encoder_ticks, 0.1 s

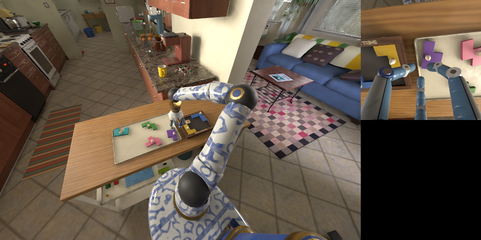R joints -99 -48 -105 113 -54 64 -23, 429 -189 91, 0 -1 -100, 75 66 -1, 29, tips 0 -22 146, 19 11 146, -20 11 146. Torso joints 490. Base. Camera 3 103 713, 54 -41 -74, -61 -80 0
921,1498,848,3335,1436,2775,1781,29,0,-22,146,19,11,146,-20,11,146,490,0,0,2048

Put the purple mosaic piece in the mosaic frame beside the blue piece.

907,1488,848,3361,1423,2760,1772,29,0,-23,146,20,11,147,-19,11,146,490,0,0,2048
